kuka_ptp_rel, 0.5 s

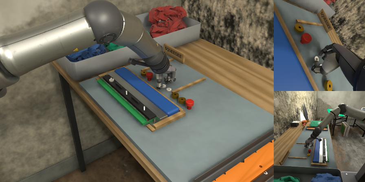R joints 112 21 30 79 -79 -14 37, 624 -99 21, 0 0 -100, 94 34 0, 13, tips 14 22 91, 15 57 92, 5 37 62, -8 34 55. Torso joints 747. Base. Camera 85 -756 582, 44 69 -57, 83 -55 -3

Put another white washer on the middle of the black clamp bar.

PTP_REL {A1 -0.07, A2 -0.11, A3 -0.19, A4 -0.03, A5 -0.01, A6 0.21, A7 0.13}
GRIP(3.2)
SET_thumb({thumb_x 0.6, thumb_y 1.5, thumb_z -0.4})
SET_index({index_x 0.5, index_y -6.5, index_z -0.7})
